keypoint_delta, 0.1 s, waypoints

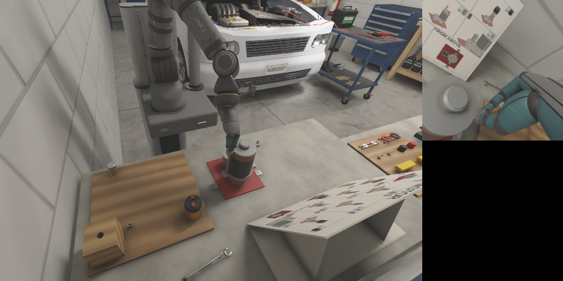R 69 383 402, 1 100 2, 7 2 -100, 0, tips 13 31 104, 13 49 106, 6 37 54. Base. Camera 1379, 3 67 74, 100 -4 0

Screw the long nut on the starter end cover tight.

R502499500515501496482501498t502509497i502489496m500500501
